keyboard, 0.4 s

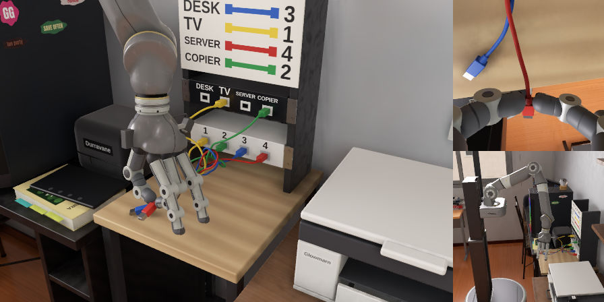R -131 439 678, -1 98 -18, 76 -11 -64, 7, tips 0 -16 158, 30 94 176, 0 14 160, -30 94 176. Camera 495, 0 44 90, 100 0 0

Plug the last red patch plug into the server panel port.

> d17 r23 w16 k1 e30 j1 x7 thumb 0 4 -3 middle 0 -7 -5
